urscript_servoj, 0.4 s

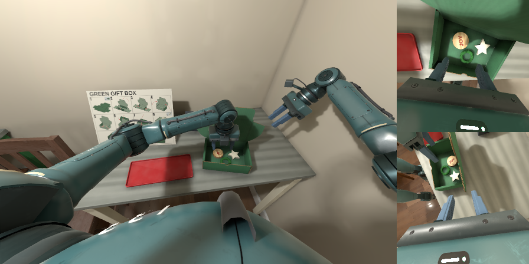R joints 71 29 -50 51 88 -96 -77, 598 -208 1000, -6 51 -86, 100 9 -1, 40. L joints 62 10 -70 83 55 -93 74, 491 -12 904, 13 -7 -99, 16 -98 9, 63. Torso joints 435. Base. Head 12 45. Camera 109 16 1365, 69 15 -71, 21 -98 0
servoj([1.2350, 0.5011, -0.8721, 0.8987, 1.5327, -1.6819, -1.3427]) # right
rq_move(161) # right
servoj([1.0735, 0.1814, -1.2162, 1.4560, 0.9603, -1.6214, 1.2958]) # left
rq_move(108) # left
set_torso([0.435])
set_base([0.000, 0.000, 0.0000])
set_head([0.2090, 0.7871])

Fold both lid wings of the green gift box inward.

servoj([0.9781, 0.5048, -0.9861, 1.7000, 1.1244, -1.5659, 1.3564]) # left
rq_move(122) # left
set_base([0.000, 0.000, -0.0001])
set_head([0.2107, 0.7871])
